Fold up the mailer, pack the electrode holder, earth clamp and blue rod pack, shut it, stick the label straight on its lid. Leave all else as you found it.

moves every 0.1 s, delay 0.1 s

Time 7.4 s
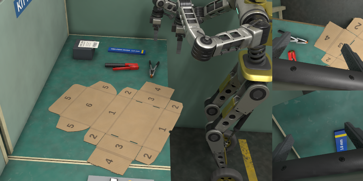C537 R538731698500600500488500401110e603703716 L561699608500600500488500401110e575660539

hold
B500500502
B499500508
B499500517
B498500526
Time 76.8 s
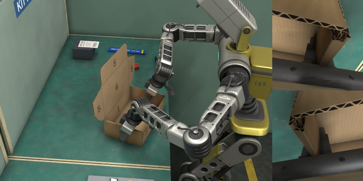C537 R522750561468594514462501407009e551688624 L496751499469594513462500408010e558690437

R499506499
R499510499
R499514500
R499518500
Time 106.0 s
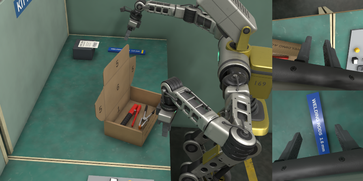C537 R493728687465593503510500599072e582681668 L538720477500600500462500408027e586676424

R500502499
R502521499
R505543500500501500500
R504552500
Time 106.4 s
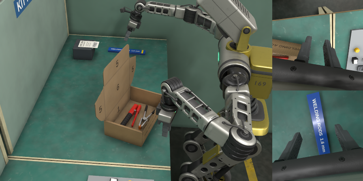C537 R493732687464593504510500599072e583683669 L538720477500600500462500408027e586676424

R502548500
R501534499
R501519500
R500508500
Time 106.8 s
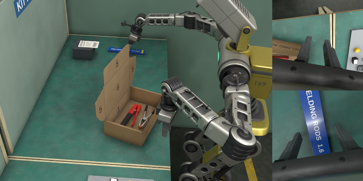C537 R494751687465593504511500599072e583691668 L538720477500600500462500408027e586676424

hold
hold
R500500500500500500464
hold
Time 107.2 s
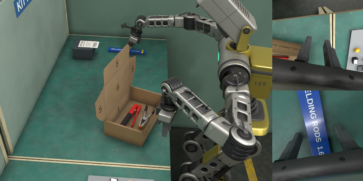C537 R494754687464593504511500599072e583692667 L538720477500600500462500408027e586676424

hold
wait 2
R501500500500500500495
hold
hold
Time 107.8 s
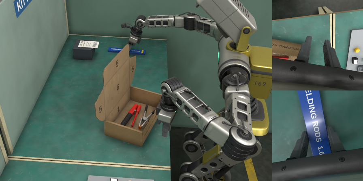C537 R494754687464593504511500599039e583692668 L538720477500600500462500408027e586676424

R500500500
hold
R500487500
R500461500
R501439496
R507435487500498500500
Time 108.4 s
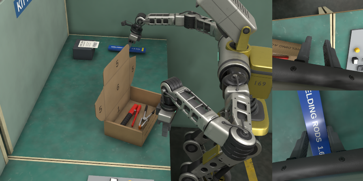C537 R495743687465593504511500599039e585686670 L538720477500600500461500408027e586676424

R514448474500494500500
R522469458500489500500
R528486447500486500500
R531496442499486500500
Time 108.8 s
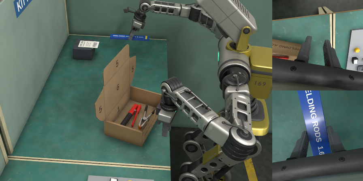C537 R500725676464593501502499600039e591681673 L538720477500600500462500408027e586676424

R531500440499486500500
R531501440499486500500e512496505
R531500440499486500500
R531500440499486500500
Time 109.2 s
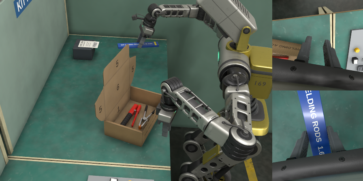C537 R514724647465593493479499598039e601680677 L538720477500600500462500408027e586677424

R531500441500486499500
R531500441500485499500
R531500440499485500500
R531500440499486500500
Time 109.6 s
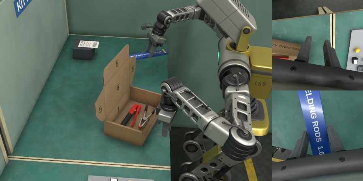C537 R525724624467593487461499592039e599681676 L538720477500600500462500408027e586677424

R530500440499486500500
R527500439499486499500e466499483
R520500438500485499500e457499475
R508499436500485500500e450500464
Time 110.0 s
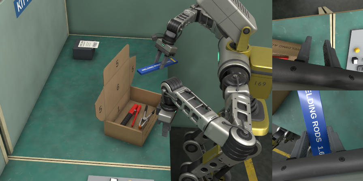C537 R537724597471593480443500582039e588681672 L538720477500600500461500408027e586677424

R495499435499485500500e450500457
R485500437499486500500e454500451
R479500438499486500500e460500447
R476499438499486500500
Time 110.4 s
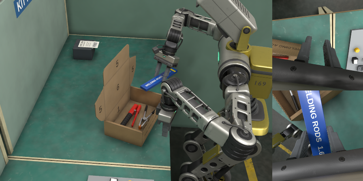C537 R536724569476594474426500567039e566681654 L538720477500600500462500408027e586677424

R475498439499487501500
R475499439500487501500
R476499441500487501500
R479499447499488501500
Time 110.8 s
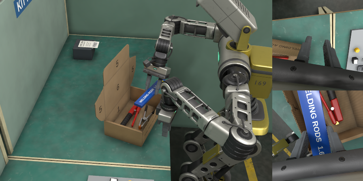C537 R525724543483594470413500550039e552681629 L538720477500600500462500408027e586676424

R484499462499491501500
R491499482
hold
R498499502499500500500
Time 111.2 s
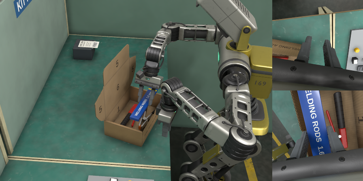C537 R518724526486594468408500538039e548681612 L538720477500600500461500408027e586676424

hold
hold
hold
hold
R499498500
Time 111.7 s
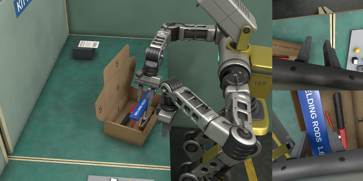C537 R518724526486593467408500538039e548681612 L538720477500600500462500408027e586676424

hold
hold
hold
R500523500
R500546500
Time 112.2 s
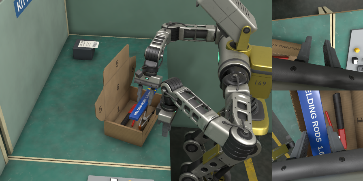C537 R517724526486593467408500538039e548681612 L538720477500600500462500408027e586676424

R500551501
R500543501
R501529500
R501515500500500500512
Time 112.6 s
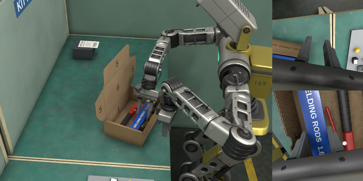C537 R517746526486593467408500538039e550692612 L538720477500600500462500408027e586676424

R500505500
hold
hold
hold
hold
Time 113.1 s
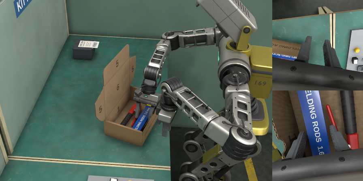C537 R517748526486593467408500538051e550693612 L538720477500600500462500408027e586676424

R500472500
R503445502500500500493
R513439509501500500500
R525447517502500499500
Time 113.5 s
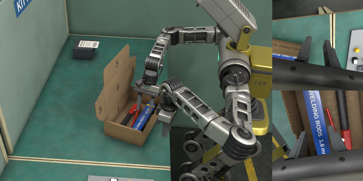C537 R520729528486593467408500538044e549684614 L538720477500600500462500408027e586676424

R537460526504500498500
R547472532504500498500
R548479533504500498500
R543483530504500498500
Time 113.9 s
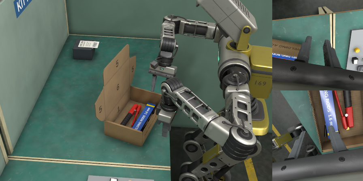C537 R536716538488595471408500538044e550676623 L538720477500600500461500408027e586676424

R526490518
R509497507
R501501501501500499500
R500501500
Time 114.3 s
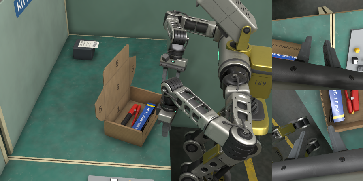C537 R545712544489596474408500539044e552673629 L538720477500600500462500408027e586676424

B501500501
B510500507
B525500518
B538501528
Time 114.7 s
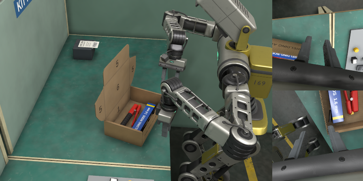C537 R541712543489596474407499536044e545673628 L536719476500600500464500407027e584676424

R498501499 B542501531
L500500499 B535501527
B521501516
hold
